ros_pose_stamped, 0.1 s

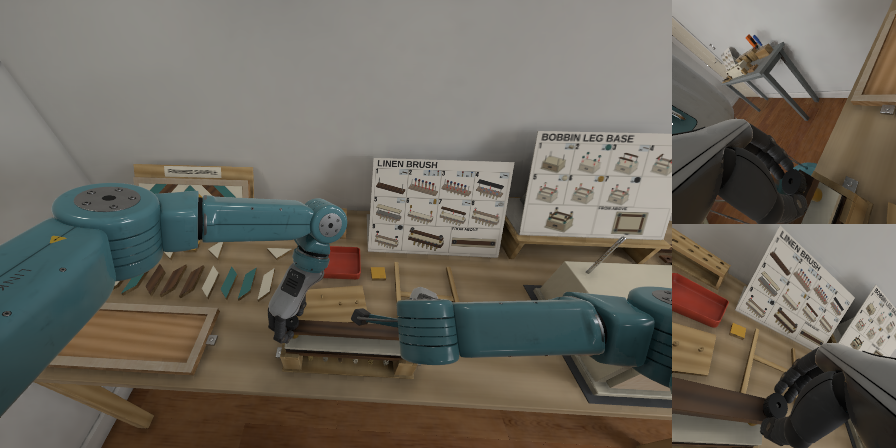R 390 -129 922, 0 1 -100, 88 -47 0, 31, tips 15 24 125, 22 70 125, 4 69 125. L 390 106 925, 1 0 -100, 90 -44 0, 31, tips 15 -23 124, 21 -69 125, 4 -70 126. Base. Camera 133 4 1425, 74 4 -67, 5 -100 0
right_pose: {position: {x: 0.3901, y: -0.1293, z: 0.9215}, orientation: {x: -0.857, y: -0.515, z: -0.004, w: 0.002}}
right_gripper: {position: 0.0307}
right_thumb: {thumb_x: 0.0152, thumb_y: 0.0240, thumb_z: 0.1245}
right_index: {index_x: 0.0215, index_y: 0.0701, index_z: 0.1252}
right_middle: {middle_x: 0.0044, middle_y: 0.0693, middle_z: 0.1248}
left_pose: {position: {x: 0.3899, y: 0.1065, z: 0.9246}, orientation: {x: -0.848, y: -0.530, z: -0.003, w: 0.000}}
left_gripper: {position: 0.0312}
left_thumb: {thumb_x: 0.0147, thumb_y: -0.0234, thumb_z: 0.1241}
left_index: {index_x: 0.0211, index_y: -0.0695, index_z: 0.1255}
left_middle: {middle_x: 0.0037, middle_y: -0.0697, middle_z: 0.1256}
base: {forward: 0.0000, left: 0.0000, turn_left: 0.000}

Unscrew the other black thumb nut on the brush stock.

right_pose: {position: {x: 0.3904, y: -0.1292, z: 0.9213}, orientation: {x: -0.856, y: -0.517, z: -0.002, w: -0.001}}
right_gripper: {position: 0.0292}
right_thumb: {thumb_x: 0.0152, thumb_y: 0.0259, thumb_z: 0.1245}
right_index: {index_x: 0.0215, index_y: 0.0686, index_z: 0.1252}
right_middle: {middle_x: 0.0044, middle_y: 0.0683, middle_z: 0.1248}
left_pose: {position: {x: 0.3900, y: 0.1066, z: 0.9244}, orientation: {x: -0.847, y: -0.532, z: -0.004, w: 0.000}}
left_gripper: {position: 0.0295}
left_thumb: {thumb_x: 0.0147, thumb_y: -0.0248, thumb_z: 0.1241}
left_index: {index_x: 0.0211, index_y: -0.0675, index_z: 0.1255}
left_middle: {middle_x: 0.0037, middle_y: -0.0676, middle_z: 0.1256}
base: {forward: -0.0001, left: 0.0000, turn_left: 0.000}
